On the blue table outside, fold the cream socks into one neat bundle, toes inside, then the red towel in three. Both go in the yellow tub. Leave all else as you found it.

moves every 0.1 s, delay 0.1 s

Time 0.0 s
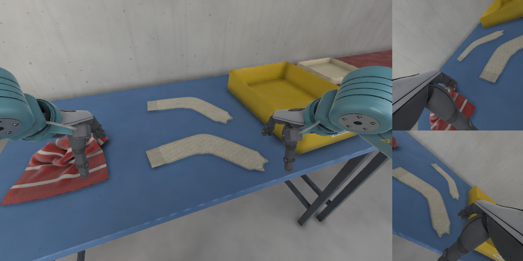C541 R550582327500600500488500599096t515488623i521606624m504606625e614568280 L442578320500600500512500401096t515512623i521394624m504394625e384558265 E493541

hold
E506508
E518524
E528537
E527536
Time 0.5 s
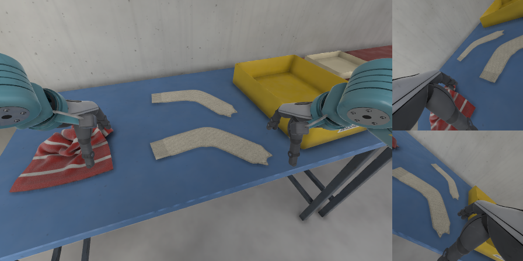C546 R556580325500600500494500600096t515488623i521606624m504606625e616566274 L447576325500600500506500400096t515512623i521394624m504394625e386556273 E497545

hold
hold
hold
hold
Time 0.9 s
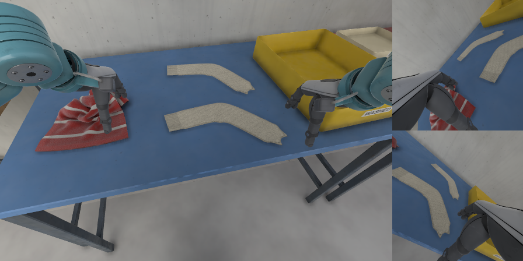C550 R562579322500600500500500600096t515488623i521606624m504606625e619564268 L453574329500600500500500400096t515512623i521394624m504394625e389555280 E500550

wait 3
B504500495
B516501481
B531502463
B543503450
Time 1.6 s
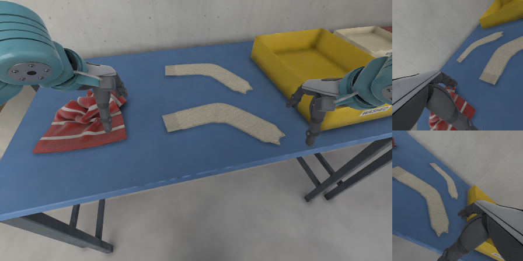C550 R562578322500600501500499600096t515488623i521606624m504606625e620565268 L453574329500600501500501400096t515512623i521394624m504394625e391555286 E500550

B548503445
B544503448
B533502460
B517501479
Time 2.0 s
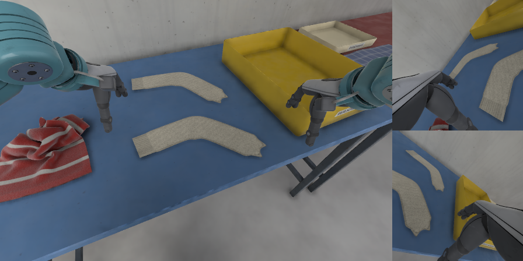C550 R562579322500600500500500600096t515488623i521606624m504606625e619564267 L453575328500600500500500400096t515512623i521394624m504394625e390554283 E500550

hold
hold
hold
hold
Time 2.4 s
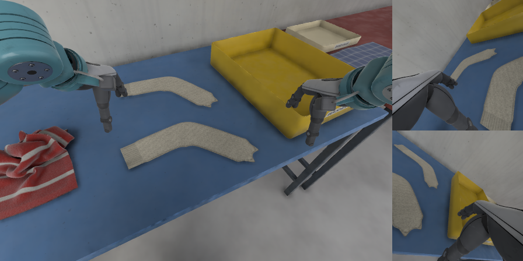C550 R562579322500600500500500600096t515488623i521606624m504606625e619564268 L453574329500600500500500400096t515512623i521394624m504394625e389555281 E500550

hold
hold
R491503508501502500500t500503501i500497501m500497500 L497504509501500500500t500497501i500503501m500503500
R482506518502504500500t500508501i500492501m500491500e485499520 L493508520502501500500t500492501i500508501m500509500
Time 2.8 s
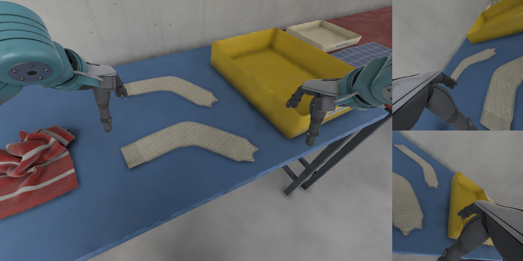C550 R562579322500600500500500600096t515488623i521606624m504606625e619564268 L453574329500600500500500400096t515512623i521394624m504394625e389555280 E500550

R473509528502506499500t500512501i500489501m500488500e479494528 L489512530502501500500t500489501i500511501m500512500
R467510533503507499500t500512500i500488500m500488500e474490532 L487513536503501500500t500489500i500512500m500512500
R464511535504507500500t500511500i500489500m500488500e470490532 L486514539504501500500t500489500i500511500m500512500
R464511536504507500500t500512500i500489500m500488500e468490531 L486516540504501500500t500488500i500511500m500512500
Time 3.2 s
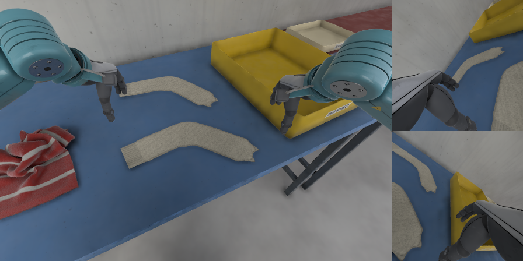C550 R551582333501600503508497600081t515499624i521594626m504595625e610563279 L449579340500600503499503400081t515501624i521406626m504405625e389556279 E500550

R463512536504508500500t500504500i500499500m500499500e465490529 L487516540504501500500t500487500i500512500m500512500
R463512536504508499500t500513500i500494500m500497500e462488527 L486515540505501500500t500496500i500502500m500501500
R463511536504508499500t500503500i500497500m500496500e460485525 L486515540505501499500t500487499i500507499m500503499
R464511537504508500500t500503500m500495500e457488522 L486515539504501499500t500498500i500503500m500503500
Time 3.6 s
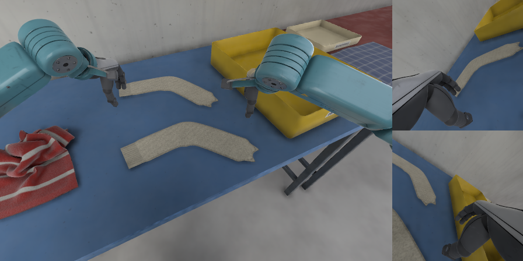C550 R534588350503600508520491597060t515512625i521585626m504587625e590556294 L442586359500600509497509400056t515489624i521418626m504417625e392559281 E500550

R464511537504508500500t500500499m500499500e454488519 L487514539504501500500t500495500i500505500m500504500
R463510537504508500500t500511499i500493499m500498499e450489515 L487512539504501500500t501487498i500511499m500508499
R463506537500505502500t500499500i500498500m500498500e447484512 L486509541500501500500t500499500i500501500m500501500
R464504537495502503500t500498500m500498500e445484508 L486505542495501500500t500503500i500497500
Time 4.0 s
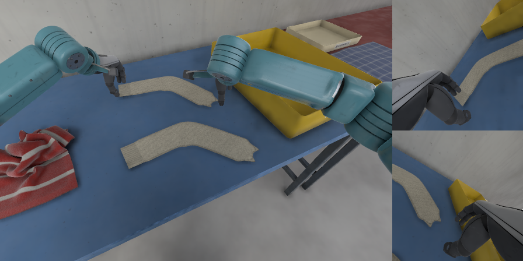C550 R518592366505599512531487594049t515517624i521580625m504583625e569551301 L436592376501599512496512401039t516478624i521427625m504423625e398560286 E500550

R471501531494500503500e449488503 L489502536494500501500t499508501
R478501522495499503500 L493501526495500501500i500497500
R488500511i500501500 L497498513
R496501504 L499499504t500501500
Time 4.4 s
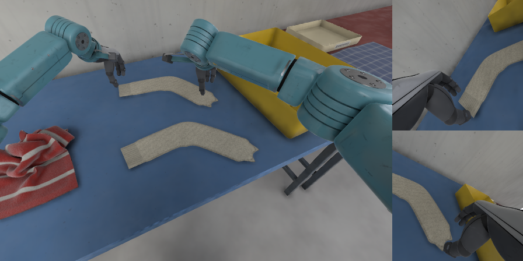C550 R507593377502600504532496595054t515513624i521581626m504581625e552547301 L432593389500600504495504400048t515484624i521421625m504421625e410554294 E500550

hold
R499500500500500500500
hold
hold
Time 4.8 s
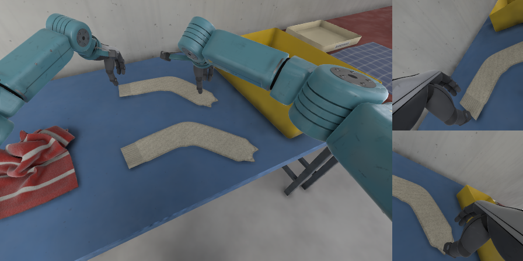C550 R507593378502600504532496595054t515513624i521581626m504581625e551547301 L432593390500600505495505400049t515485624i521421625m504421625e410554294 E500550

R500501500
R500508500e503500503 L501507501e504514502
R500517501e506502507 L501517501499500500500e506532503
R501523502499500500500e508507510 L501525501e505542504
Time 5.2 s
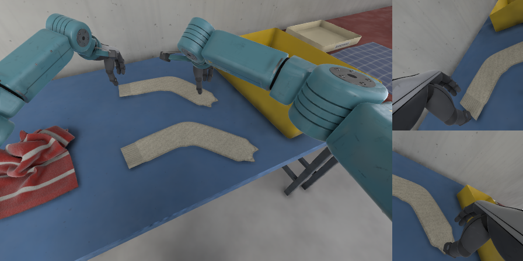C550 R506594377501600504532496595054t515513624i521581626m504581625e552546302 L432594389500600504495504400049t515485624i521421625m504421625e411559295 E500550

R501522501e508509511 L500522501e504542504
R500515500e508506509 L499515500e504537504
R500506499501500500500e505499506 L500506499501500500500e505526502
R501500499e503495502 L500500499e505512501
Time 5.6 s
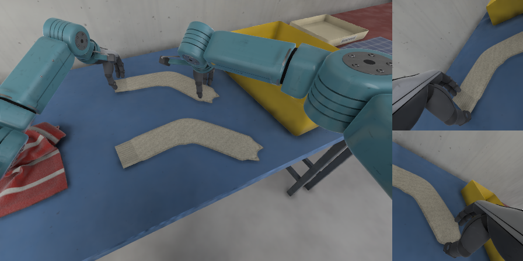C550 R507593373501600503532496595054t515513624i521581626m504581625e555539301 L432593384500600504495504400049t515485624i521421625m504421625e413566291 E500550

R500497499 L500497499
hold
hold
hold
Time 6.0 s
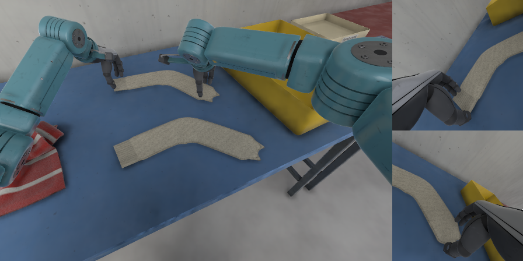C550 R507592372501600504532496595054t515513624i521581626m504581625e555538301 L432592384500600505495505400049t515485624i521421625m504421625e414566291 E500550

R500502500 L500502500
R499504500 L499504500
R498506500 L498506500
R498506500 L498505500
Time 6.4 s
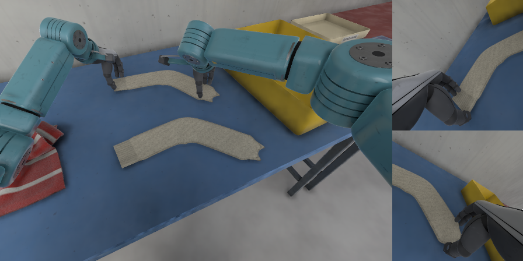C550 R506593372501600504532496595054t515513624i521581626m504581625e555538301 L432593384500600504495504400049t515485624i521421625m504421625e414567290 E500550

R499506500 L499505499
R500506500 L499506500
R500506500 L499506500
R500505500 L500506500
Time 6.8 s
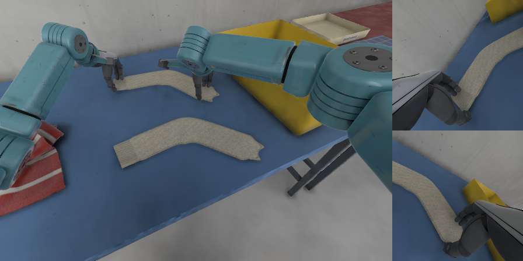C550 R506596372501600504532496595054t515513624i521581626m504581625e554540301 L431596384500600504495504400049t515485624i521421625m504421625e413568290 E500550

R500505500 L500505500
R500506500 L500506500
R500506500 L501506500
R500506500 L501506500
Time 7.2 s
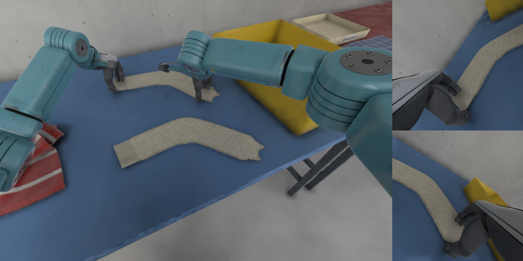C550 R506598372501600504532496595054t515513624i521581626m504581625e554541301 L431598384500600504495504400049t515485624i521421625m504421625e414569290 E500550

R500506500 L500506500
R500500500 L500500500
hold
hold
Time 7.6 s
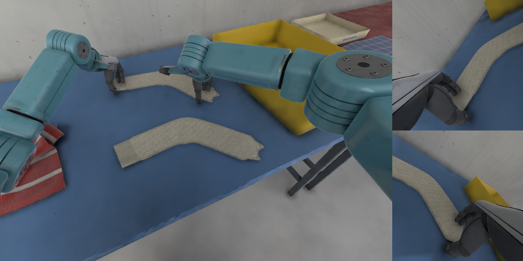C550 R506599372501600504532496595054t515513624i521581626m504581625e554541301 L431599384500600504495504400048t515485624i521421625m504421625e414569290 E500550

R500499500
hold
hold
R499501500t500502501i500498500m500498500 L499502499t500498500i500501500m500501500
R499503500t500505501i500495500m500495500 L499504499500499500500t500495500i500505500m500505500
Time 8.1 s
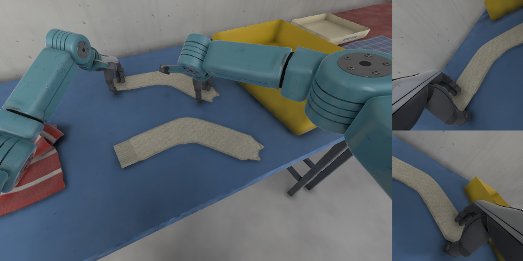C550 R506599372501600504532496595054t515513624i521581626m504581625e554541301 L431599384500600504495504400049t515485624i521421625m504421625e414569289 E500550

R500503501t500505500 L499504500
R501502503t500505500i500495500m500495500 L500504502t500495500i500505500m500505500
R501502504t500504500i500495500m500495500 L500504504i500505500m500505500
R501501503t500504500i500494500m500495500 L500504504t500495500i500505500m500505500
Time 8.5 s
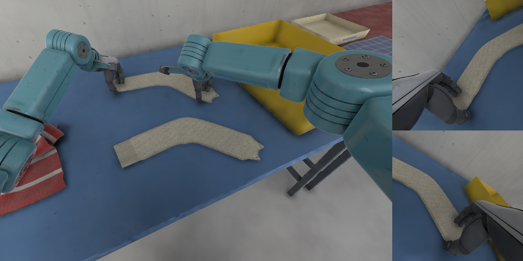C550 R506599373501600504532496595045t515517624i521576626m504576625e553542301 L431599384500600504496504400041t515483624i521427625m504426625e414568290 E500550

R501501503t500504500i500494500m500495500 L500504504i500504500m500505500
R501502504t500505500i500494500m500495500 L500504504t500495500i500505500m500505500
R501502504t500505500i500494500m500495500 L500504504t500495500i500504500m500504500
R501502504t500505500i500494500m500495500 L499504504t500494500i500504500m500505500
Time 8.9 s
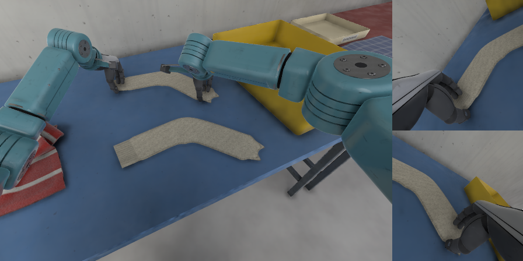C550 R506599374501600504532496595035t515520625i521569626m504570625e553542301 L431599386500600504496504400034t515481625i521432625m504432625e415567291 E500550

R501502504t500506500i500494500m500495500 L499504504t500494500i500505500m500505500
R501502504t500506500i500494500m500495500 L500504504t500493499
R501502504t500506500i500494500m500495500 L500504504t500493499i500505500m500505500
R501502504t500507499i500494499m500495500 L500504504t500493500i500505500m500505500
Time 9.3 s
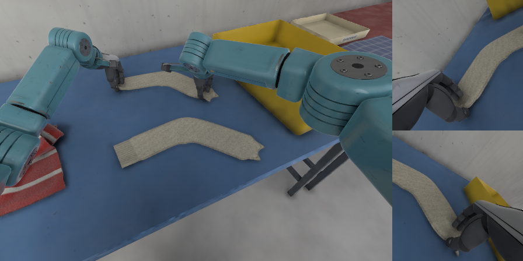C550 R507599376501600504532496595023t515525625i521562626m504563625e552542301 L431599387500600504496504400024t515477625i521438625m504438625e416566292 E500550

R501502504t500507499i500493499m500495500 L500504504i500505500
R501501503t500506500i500494500m500495500 L500504504t500495500i500505500m500505500
R501501503t500504500m500495500 Lt500493500i500505500m500505500
R501501504t500504500i500495500m500495500 Lt500492499i500505500
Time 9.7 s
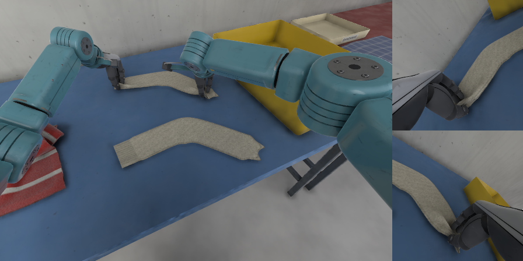C550 R507599377501600504532496595010t515532624i521555626m504557625e551542301 L431599389500600504496504400014t515472625i521444625m504443625e417565293 E500550

Rt500505500i500494499m500495500 Li500505500m500505500
Rt500506500i500495499m500495500 Lt500493500i500505500m500505500
Rt500506500i500495499m500495500 Li500505499m500505500
Rt500507499m500495500 Lt500495500i500505499m500505500
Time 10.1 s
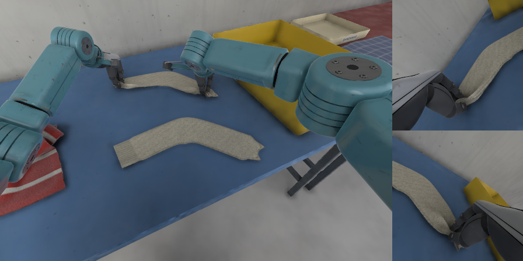C550 R508599377501600504532496595001t515535625i521550625m504551625e551542301 L431599389500600505496505400002t515466625i521449626m504449625e417565293 E500550

Rt500508499m500495500 L499504500t500492500
Rt501508498m500498499 Lt501493498m500502499
Rt501513496i499493497m500497498 Lt501488497i499507498m500503498
Rt501517495i499490496m500495497 Lt501484494i499510496m500506497
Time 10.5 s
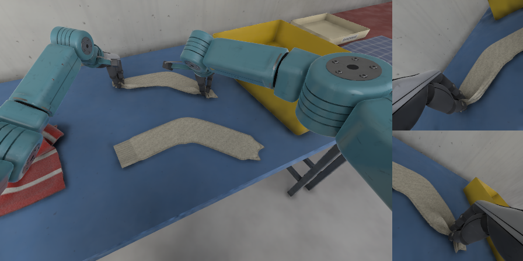C550 R508599378502600504532496595000t515536626i522550626m504549626e551542301 L431599389500600505496505400000t515465626i522450626m504450626e417565293 E500550

hold
hold
hold
Rm501496498 Lt501483495
R500497500m501495498 L499499500
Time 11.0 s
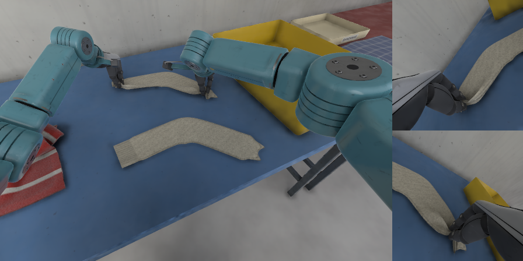C550 R508599377502600504532496595000t515537626i523549625m504548625e551542301 L431599389500600505496505400000t515465625i522453625m503451626e417565293 E500550

R500485500 L499487500
R502472499i497491496e509488500 L501473497
R507463494500498500500 L506462489501498500500
R513462489500497500500 L512461481501497500500
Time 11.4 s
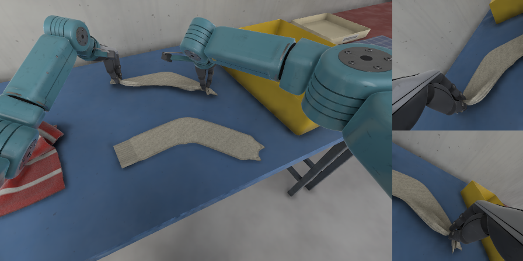C550 R509589376501600504531496595000t514537626i521549625m504548626e555537301 L432589387500600505497505400000t515465626i522453625m504452626e416563293 E500550

R517467485501495500500 L518466472501495500500
R520472482501494500500t502516495i499490496 L521472466500494500500
R522475481501493500500 L522475463500493500500
R522475481501493500500 L523476463500493500500
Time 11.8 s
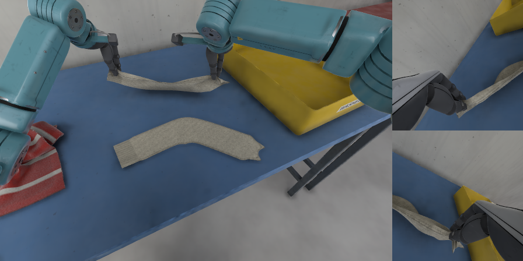C550 R516577370501600506524494597000t514537626i521550625m504548626e567531300 L439577375500600506504506400000t515465626i522453625m504452626e413565291 E500550

R522475480500493500500 L523476463500494500500
R522476480500494500500 L523476464500494500500
R522477481501494499500 L522477465500494500500
R519479484501495499500 L520480469500494500500
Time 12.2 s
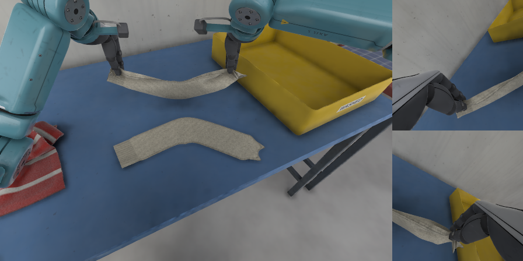C550 R526565361501600508513492599000t514537626i521549625m504548626e586525295 L450565358499600508514508401000t515465626i522453625m504452626e414566291 E500550

R514484488500496500500 L515485476500496500500e506493505
R508491492 L510490485500498500500e502493503
R503496497500499500500
L501499499
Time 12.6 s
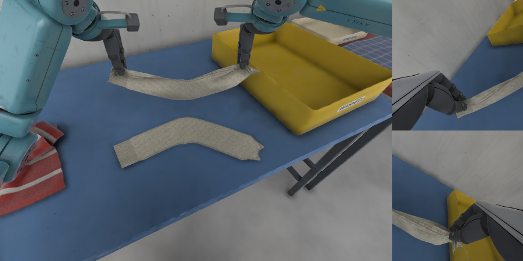C550 R530561357500600509509491599000t514537626i521549625m504548626e592523293 L454561351498600509519509402000t515465626i522453625m504452626e416564292 E500550

hold
hold
R500500500
hold
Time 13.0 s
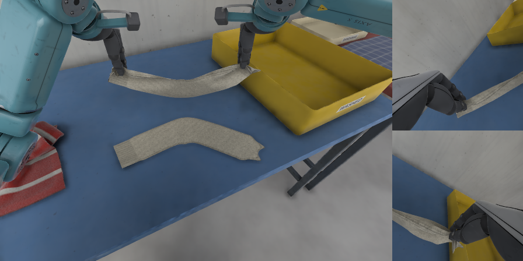C550 R530561357500600509509491599000t514537626i521549625m504548626e592523293 L454561351499600508518509402000t515465626i522453625m504452626e416564292 E500550

hold
hold
R501509489498500500500 L501509489499499500500e489499496
R502518479497500500500 L502518478497499500500e479499492
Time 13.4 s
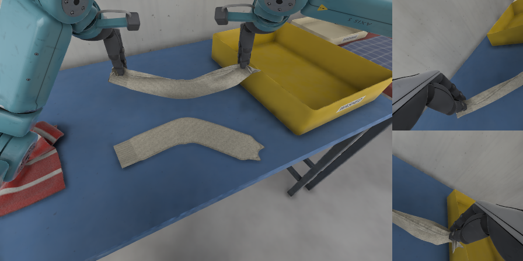C550 R530562356500600508509492599000t514537626i521549625m504548626e592523292 L455562349498600508519508402000t515465626i522453625m504452626e414564292 E500550

R503523473496500500500 L501523472496500500500e476501489
R502524471496500500500 L502525472496500499500e478503488
R502527471495500500500 L502527472494500499500e481504488
R502528472493500500500 L502527472493500498500e485505489
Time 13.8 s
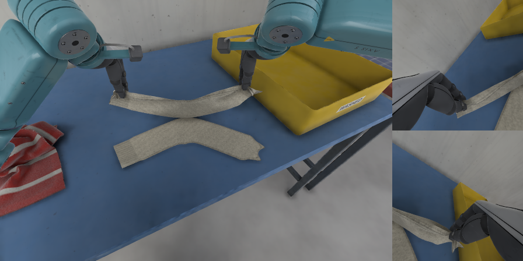C550 R531572343500600502509498600000t514537626i521549625m504548626e598527291 L455573337499600502519502402000t515465626i522453625m504452626e405565287 E500550

R502528473492500501500 L502528473492500498500e486506489
R502528473492500501500 L501528473492500499500e484502489
R501528472493500501500 L501527472493500499500e482497489
R501526472494500500500 L501525472494500499500e482495489
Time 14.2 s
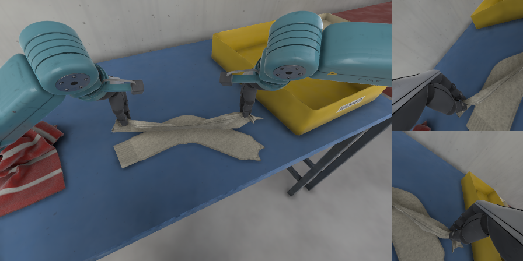C550 R532584331499600492509509599000t514537626i521549625m504548626e601532289 L456584325501600492519492402000t515465626i522453625m504452626e398566282 E500550

R502523475495500500500 L501522474495500499500e485495491
R502518479496500500500 L501517479496500499500e489496493
R501511487 L501510488e494498496
R500503496499500500500
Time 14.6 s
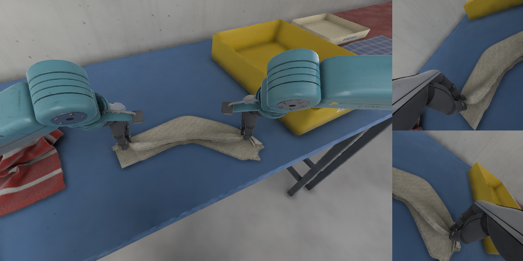C550 R533592322499599486509514599000t514537626i521549625m504548626e603535288 L457592316502599487519486403000t515465626i522453625m504452626e393564279 E500550

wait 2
L500500500
hold
Rt502515495i499491496m500496498 Lt501484495i498507497m501504498
Rt501506498i500500499m500505500 Lt501492497i499498500m500496500
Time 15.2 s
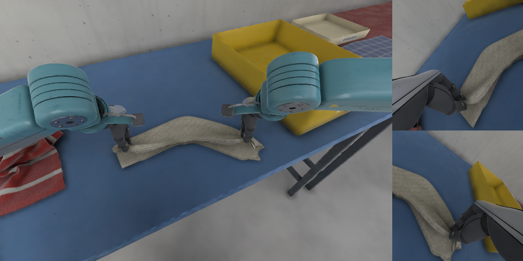C550 R532592322499599486509514599000t514537626i521549625m504548626e603535288 L457592316502599486519486403000t515465626i522453625m504452626e393564279 E500550

Rt501489499i501520502m499522502 Lt501507499i500484503m500483501
Rt501479500i500526501m500532502 Lt500519499i500472501m500473500
Rt501475500i499526500m500524501 Lt501521499i500472500m501478500
Rt500483500i499516499m501511498 Lt500515500i499481499m501488499
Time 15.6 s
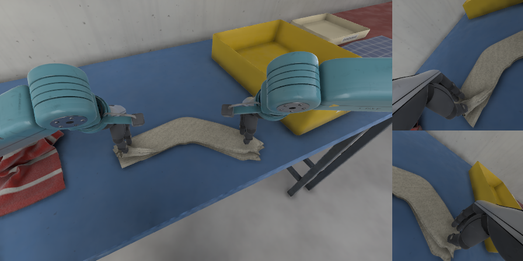C550 R532592322499599486509514599030t515525625i522569627m504572628e603535288 L457592316502599486519486403025t515475625i522436628m504433626e393564279 E500550

Rt500493499m500504498 Li500490498m500493499
Lt500501500
Li500499499
hold
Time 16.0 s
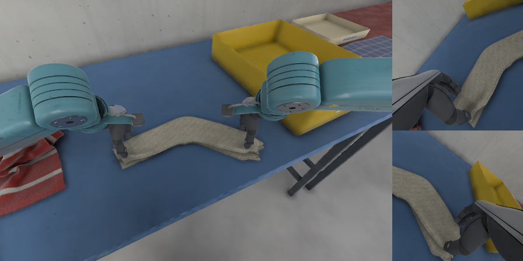C550 R532592322499599486509514599050t515514625i521580626m504579626e603535288 L457592316502599486519486403047t515485625i521422625m504423625e393564279 E500550

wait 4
R500499499 L500499499
R500494493500498500500 L501494493500503501500e498491502
R500489488500496500500 L502489489500506501500e495483503
R501488493500491500500 L501488494500511500500e488477499
R502491502500487501500 L499491503499516498500e484480493
